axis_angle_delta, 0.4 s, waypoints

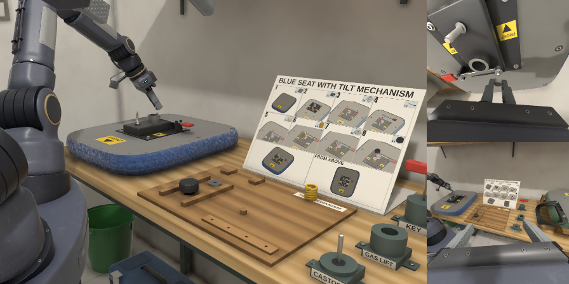R 283 -345 416, 62 67 -41, 75 -66 5, 110. L 393 608 146, 50 10 -86, -19 98 0, 17. Base. Camera 248 -724 391, 24 93 -28, 97 -25 0

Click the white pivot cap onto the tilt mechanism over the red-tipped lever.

right position: 0.0 0.0 0.0
left position: -0.2 0.0 -1.1; gripper: 0.0
